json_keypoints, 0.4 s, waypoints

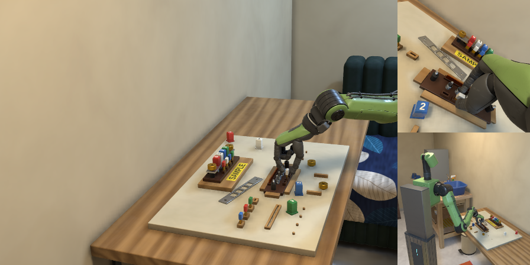R 431 -333 885, 5 -1 -100, 82 -57 4, 6, tips 14 31 125, 15 61 126, 6 44 70, -10 41 61. Base. Camera 912 931 1491, -17 -92 -34, -98 20 -5
{"arm": {"points": [425.6, -331.8, 1004.9, 420.7, -325.0, 884.5, 442.3, -340.1, 885.6], "thumb": [14.3, 31.0, 124.7], "index": [15.4, 60.7, 125.6], "middle": [6.4, 44.2, 70.0], "ring": [-9.8, 40.9, 61.4]}, "base": [0.0, 0.0, 0.000]}

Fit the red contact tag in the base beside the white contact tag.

{"arm": {"points": [425.8, -331.1, 1007.7, 420.7, -324.6, 887.3, 442.8, -340.0, 888.5], "thumb": [15.3, 31.0, 124.7], "index": [15.1, 61.9, 125.6], "middle": [6.5, 44.2, 73.0], "ring": [-9.8, 39.9, 65.4]}}
